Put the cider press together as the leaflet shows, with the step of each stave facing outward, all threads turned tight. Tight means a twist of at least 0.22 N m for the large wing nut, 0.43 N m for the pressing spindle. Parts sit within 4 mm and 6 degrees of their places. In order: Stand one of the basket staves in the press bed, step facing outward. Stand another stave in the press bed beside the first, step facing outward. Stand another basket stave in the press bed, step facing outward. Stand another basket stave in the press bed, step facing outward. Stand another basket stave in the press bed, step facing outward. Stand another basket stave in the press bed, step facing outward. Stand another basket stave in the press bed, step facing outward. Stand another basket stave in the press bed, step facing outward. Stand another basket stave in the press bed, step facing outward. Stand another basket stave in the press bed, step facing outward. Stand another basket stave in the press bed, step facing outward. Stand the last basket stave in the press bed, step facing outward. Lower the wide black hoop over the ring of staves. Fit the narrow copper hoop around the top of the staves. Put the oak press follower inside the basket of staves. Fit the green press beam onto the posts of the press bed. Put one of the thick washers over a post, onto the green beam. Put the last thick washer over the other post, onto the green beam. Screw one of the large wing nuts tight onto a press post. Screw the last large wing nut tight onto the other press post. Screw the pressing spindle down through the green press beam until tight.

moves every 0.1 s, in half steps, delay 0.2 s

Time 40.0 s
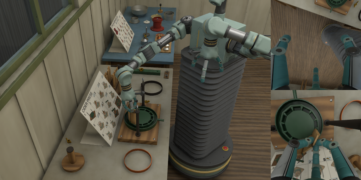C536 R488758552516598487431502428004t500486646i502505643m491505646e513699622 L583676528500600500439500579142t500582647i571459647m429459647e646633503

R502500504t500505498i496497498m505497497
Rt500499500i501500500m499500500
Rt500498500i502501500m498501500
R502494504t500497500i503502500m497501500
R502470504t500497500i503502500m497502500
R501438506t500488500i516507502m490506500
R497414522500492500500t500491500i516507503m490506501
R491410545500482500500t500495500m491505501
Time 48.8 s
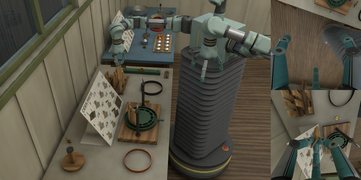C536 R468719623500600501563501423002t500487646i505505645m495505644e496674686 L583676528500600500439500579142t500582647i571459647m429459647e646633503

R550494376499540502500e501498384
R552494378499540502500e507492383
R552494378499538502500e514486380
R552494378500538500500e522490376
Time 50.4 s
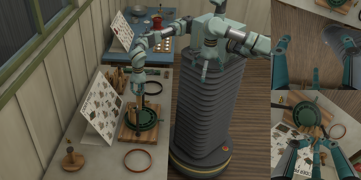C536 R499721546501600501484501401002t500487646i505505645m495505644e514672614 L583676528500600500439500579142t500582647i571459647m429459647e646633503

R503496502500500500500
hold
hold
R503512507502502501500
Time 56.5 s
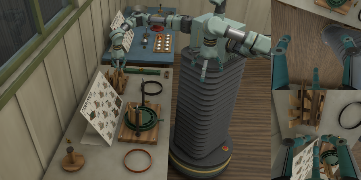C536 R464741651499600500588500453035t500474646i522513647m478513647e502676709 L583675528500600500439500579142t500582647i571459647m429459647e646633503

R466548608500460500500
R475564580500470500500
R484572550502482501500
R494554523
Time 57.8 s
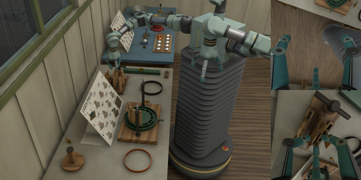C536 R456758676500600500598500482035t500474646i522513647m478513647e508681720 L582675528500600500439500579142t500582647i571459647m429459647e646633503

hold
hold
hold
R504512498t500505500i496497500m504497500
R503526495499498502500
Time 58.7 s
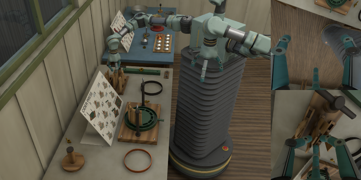C536 R456763674500600500598500482025t500480646i518510647m482510647e508682719 L582675528500600500439500579142t500582647i571459647m429459647e646633503

Rt500505500i495497500m505498500
Rt500505500i495497500m505497500
Rt500503500i495497500m505497500
Rt500499500i499500500m505497500
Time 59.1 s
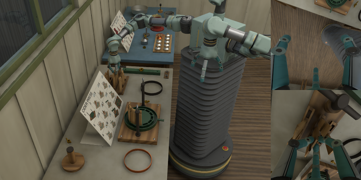C536 R456765674500600500598500482013t500486647i512507647m487508647e508684718 L582675528500600500439500579142t500582647i571459647m429459647e646633503

Ri500500499m506496499
R503498500i501500499m506496499
Rt500502499i498498499m502498499
Rt500512494i486492492m512492492
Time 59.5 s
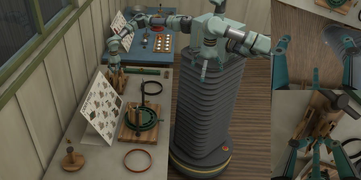C536 R456765674500600500598500482010t500484647i511507647m492506647e508683718 L583675528500600500439500579142t500582647i571459647m429459647e646633503

Rt500521488i476486483m522486482
Rt500527484i472483477m528482475
Rt500525485i474483477m526482476
R503490500
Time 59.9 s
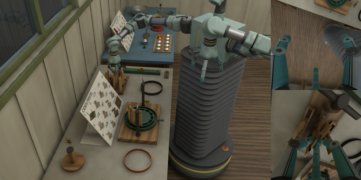C536 R456765674500600500598500482002t500487646i506505645m495505646e508684718 L582675528500600500439500579142t500582647i571459647m429459647e646633503

R503460500
R503426500
R503390500
R503372500m527483475
R504362498
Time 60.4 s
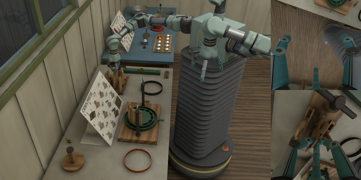C536 R456760674500600500598500482002t500487646i505505645m495505646e508682719 L582675528500600500439500579142t500582647i571459647m429459647e646633503

R506362492500502500500
R515374472500508500500
R525392444500514500500
R538426412501520498500
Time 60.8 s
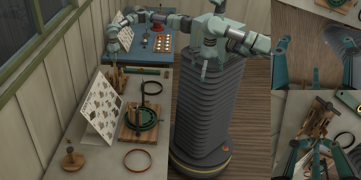C536 R456738674499600500598501482002t500487646i505505645m495505646e509674722 L583675528500600500439500579142t500582647i571459647m429459647e646633503

R547456391501524498500
R555482377501528498500
R555492373500528500500e464494423
R555496373500528500500e464498419
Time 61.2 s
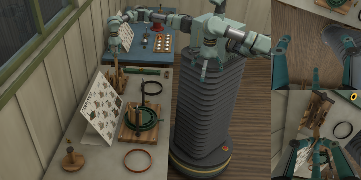C536 R462723661499600500596501472002t500487646i505505645m495505646e506670716 L583675528500600500439500579142t500582647i571459647m429459647e646633503

R554494374500528500500
R556494375498530499500
R556496375498530499500
R554496374500530500500
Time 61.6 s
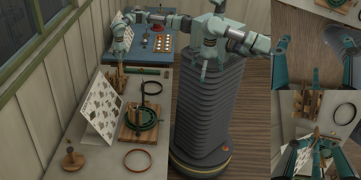C536 R471722638499600500590501456002t500487646i505505645m495505646e500670703 L582675528500600500439500579142t500582647i571459647m429459647e646633503

R554496374500530500500
R554494374499530502500
R555496377497530500500
R555496377498528499500
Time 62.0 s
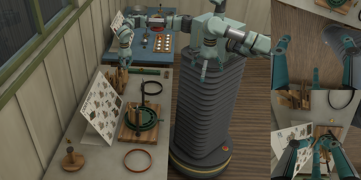C536 R480722616500600501580501440002t500487646i505505645m495505646e495671684 L583676528500600500439500579142t500582647i571459647m429459647e646633503

R553496376498528499500
R553494376500528500500
R553494376499530502500
R555494377499530502500
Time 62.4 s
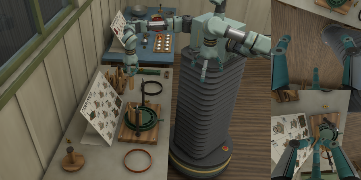C536 R489722594500600500568500427002t500487646i505505645m495505646e495672664 L583676528500600500439500579142t500582647i571459647m429459647e646633503

R553496376499530502500
R555496377500528500500
R554496379500528500500
R549494388497526500500
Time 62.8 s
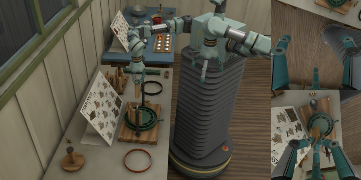C536 R498721572500600501553501416002t500487646i505505645m495505646e500673641 L583676528500600500439500579142t500582647i571459647m429459647e646633503

R542496405497524500500
R528496439
hold
hold
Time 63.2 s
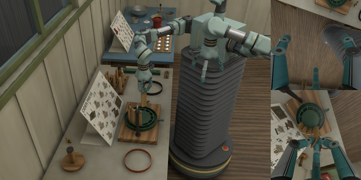C536 R507721551500600501539501408002t500487646i505505645m495505646e510672621 L583676528500600500439500579142t500582647i571459647m429459647e646633503

hold
hold
hold
hold
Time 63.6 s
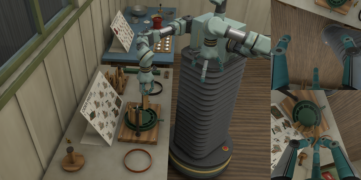C536 R508721547500600500536500407002t500487646i505505645m495505646e512671617 L583676528500600500439500579142t500582647i571459647m429459647e646633503

hold
R501498506
hold
hold
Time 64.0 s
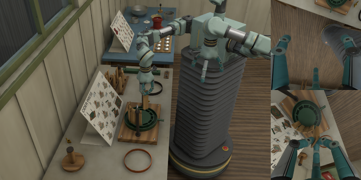C536 R508721547500600500537500407002t500487646i505505645m495505646e512672617 L583676528500600500439500579142t500582647i571459647m429459647e646633503

R499496504
hold
hold
R502512504502502501500
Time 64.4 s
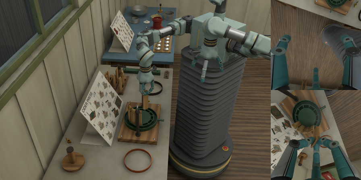C536 R508721547500600500537500407002t500487646i505505645m495505646e512672617 L583676528500600500439500579142t500582647i571459647m429459647e646633503

R501530506503504502500
R501556506
R499574504502502501500
R499590504
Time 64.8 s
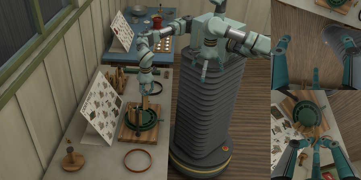C536 R508723547499600501536501407002t500487646i505505645m495505646e512673617 L583676528500600500439500579142t500582647i571459647m429459647e646633503

R500596503
R502588504500500500500
R502574504
R502554504
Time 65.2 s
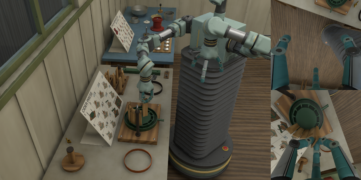C536 R508738547499600502535502406002t500487646i505505645m495505646e513682617 L583676528500600500439500579142t500582647i571459647m429459647e646633503

R500542503
R500534503
R499532504
R501532506
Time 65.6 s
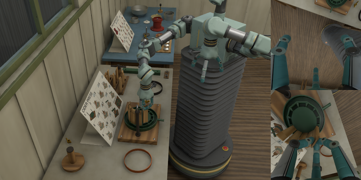C536 R508750547499600502535502406002t500487646i505505645m495505646e514690617 L583676528500600500439500579142t500582647i571459647m429459647e646633503

R501530506
R502520504
hold
hold
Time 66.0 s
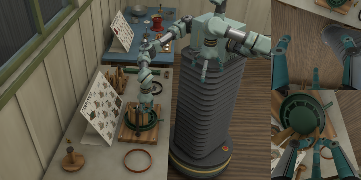C536 R508756548499600502535502406002t500487646i505505645m495505646e515694617 L583676528500600500439500579142t500582647i571459647m429459647e646633503

hold
R500498503t500513493i486491490m515490489
Rt500500499i499500500m501500500
Rt500499500i501501500m499501500
R500492503t500498500i502501500m498501500
R502468504t500497499i503501499m497501499
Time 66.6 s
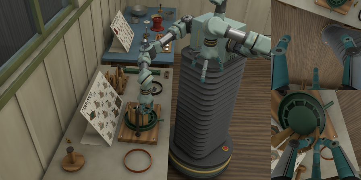C536 R508757547499600502535502406005t500485646i506505645m494506646e516694617 L583676528500600500439500579142t500582647i571459647m429459647e646633503

R500438507t500492500i508504500m490505500
R488414524500496500500t500487500i513506501m486507500
R476410544500490500500t500492501
R459432576500482500500t500497500i508504501
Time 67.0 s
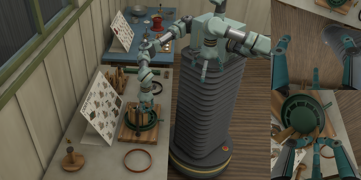C536 R508751548499600502535502406017t500479646i512508645m488509646e515692617 L583676528500600500439500579142t500582647i571459647m429459647e646633503

R446460601500476500500t500501500i504502501m496501501
R434480618500472500500
R432486621498470499500
R433486619500472497500
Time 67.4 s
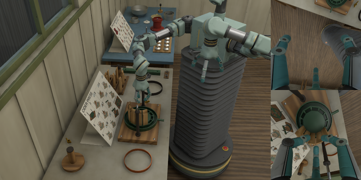C536 R500741561498600502545503411035t500474646i522513646m478513646e506684628 L583676528500600500439500579142t500582647i571459647m429459647e646633503

R436488619501472498500
R434486618501472498500
R433488619500470500500
R433488619500470500500
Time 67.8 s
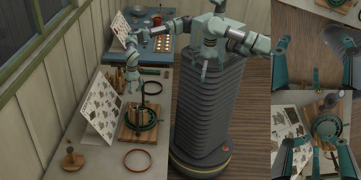C536 R488739582499600501560502420036t500474646i522513647m478513647e498682649 L583676528500600500439500579142t500582647i571459647m429459647e646633503

R433488619500472500500
R433490619500472500500
R433494619500472500500
R434496618500470500500
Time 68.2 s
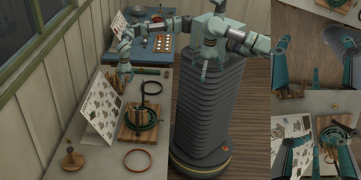C536 R476737602499600501573501432036t500474646i522513647m478513647e495679668 L583676528500600500439500579142t500582647i571459647m429459647e646633503

R434496618500470500500
R434496618500472500500
R434500618500472500500
R434506618500472500500
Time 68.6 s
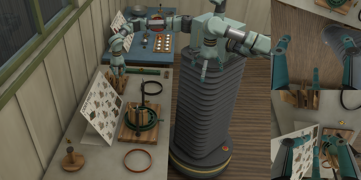C536 R464737623499600500584501446036t500474646i522513647m478513647e495676685 L583675528500600500439500579142t500582647i571459647m429459647e646633503

R435514616500470500500
R437524614500470500500
R439534611502470501500
R441548608502472501500
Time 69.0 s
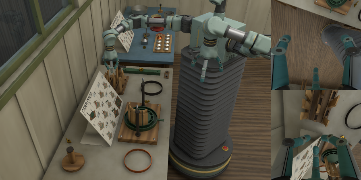C536 R452739644500600499592500462036t500474646i522513647m478513647e498675697 L583675528500600500439500579142t500582647i571459647m429459647e646633503

R447562600502474501500
R461576573500480500500
R478580545
R492558519
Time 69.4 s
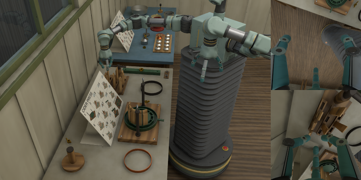C536 R442748662500600500598500478036t500474646i522513647m478513647e500678702 L583675528500600500439500579142t500582647i571459647m429459647e646633503

R500526507500498503500
hold
hold
R503496500
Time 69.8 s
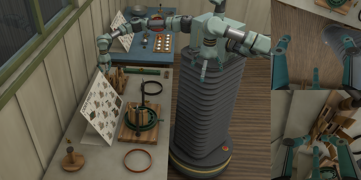C536 R439758666500600500598500482036t500474646i522513647m478513647e500683701 L582676528500600500439500579142t500582647i571459647m429459647e646633503

hold
hold
hold
hold
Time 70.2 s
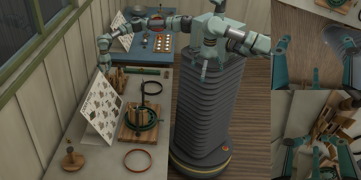C536 R439758666499600500598501482036t500474646i522513647m478513647e500683701 L583675528500600500439500579142t500582647i571459647m429459647e646633503

hold
R504494498
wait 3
R506512499t500504500i497498500m504498500
R506526499i496497500m505497500
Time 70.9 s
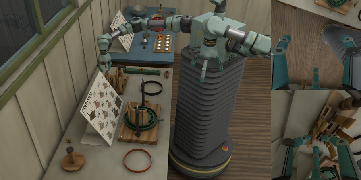C536 R439758666499600500598501482036t500474646i522513647m478513647e500683701 L583675528500600500439500579142t500582647i571459647m429459647e646633503

R506538499501500498500t500505500i496497500
R504536498t500505500i496497500m505497500
R504526498t500504500i496497500m505497500
Rt500505500i496498500m505497500
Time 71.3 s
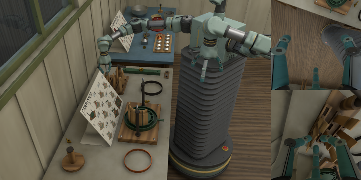C536 R440762666500600500598500482027t500478646i519511647m482511647e500685700 L583675528500600500439500579142t500582647i571459647m429459647e646633503

Rt500504500i495498500m505497500
Rt500505500i495498500m505497500
Rt500505500i495497500m505497500
R502496501t500499500i495497500m506497499
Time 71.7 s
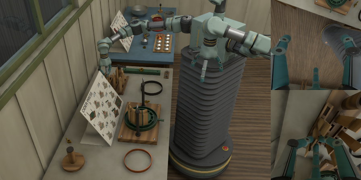C536 R440765666500600500598500482015t500484646i514508647m487508647e500687698 L582676528500600500439500579142t500582647i571459647m429459647e646633503

Rt500499500i495496500m501499499
Ri494496499
Ri494496499
Rt500511495i489493492m513492493
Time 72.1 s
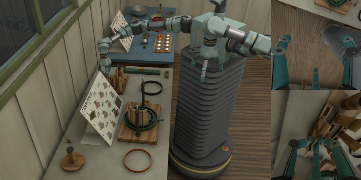C536 R440765666500600500598500482009t500484647i509506648m492506647e500687698 L583675528500600500439500579142t500582647i571459647m429459647e646633503

Rt500521489i479487483m524486484
Rt500527483i473483474m530482474
Rt500525484m528483475
R503490500i472483475
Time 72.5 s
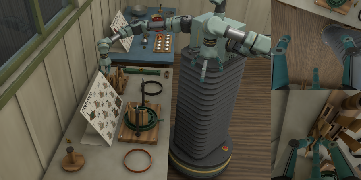C536 R439765666500600500598500482003t500486647i505504646m494504646e500687698 L582675528500600500439500579142t500582647i571459647m429459647e646633503

R503462500t500524485
R503428500
R504394501
R506376499
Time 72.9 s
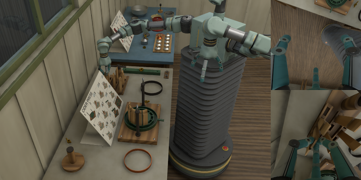C536 R439762666500600500598500482002t500487646i505504646m495504645e500687699 L582676528500600500439500579142t500582647i571459647m429459647e646633503

R504368501
R505366496
R510368490
R519376477500502500500
